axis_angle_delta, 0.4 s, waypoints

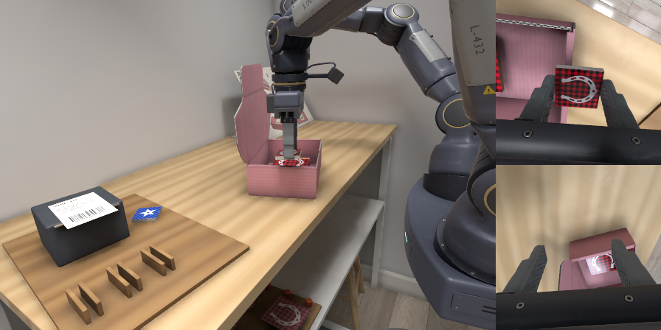R 529 -269 221, -3 20 -98, -100 2 3, 70. L 415 101 121, 0 1 -100, -19 98 1, 49. Base. Camera 227 693 303, 42 -85 -33, -91 -42 -6

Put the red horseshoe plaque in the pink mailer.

right position: 0.0 0.0 0.0
left position: -0.3 -6.9 -4.6; rotation: -0.66 0.21 -0.72 0.7; gripper: 3.9
